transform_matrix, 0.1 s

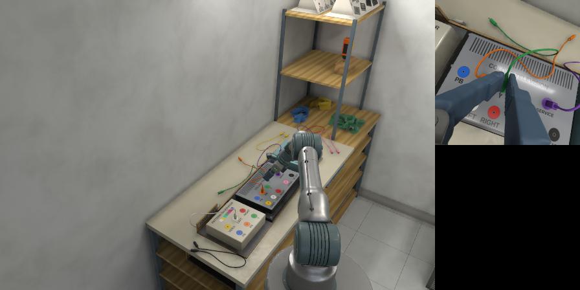R 293 -715 120, 51 -6 -86, -20 -98 -5, 8. Base. Camera 83 805 1325, 25 -80 -55, -96 -29 -2
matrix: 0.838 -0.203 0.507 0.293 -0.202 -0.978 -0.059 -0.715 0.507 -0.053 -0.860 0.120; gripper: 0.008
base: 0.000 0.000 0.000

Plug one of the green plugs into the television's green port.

matrix: 0.726 -0.186 0.662 0.290 -0.163 -0.982 -0.097 -0.715 0.668 -0.037 -0.743 0.125; gripper: 0.006
